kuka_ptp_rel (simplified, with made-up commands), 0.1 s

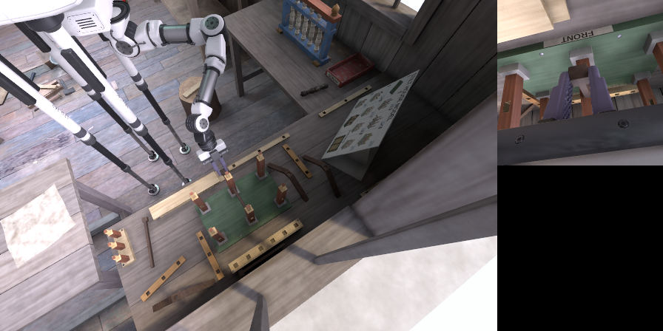R joints 9 95 107 109 -60 -54 -62, 503 -522 112, 19 -49 -85, 93 36 0, 21. Torso joints 667. Base. Camera 586 -932 956, 3 43 -90, 98 -19 -6

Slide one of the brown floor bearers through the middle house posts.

PTP_REL {A1 -0.70, A2 -0.15, A3 0.10, A4 1.17, A5 0.78, A6 -0.20, A7 -0.63}
GRIP(19.8)
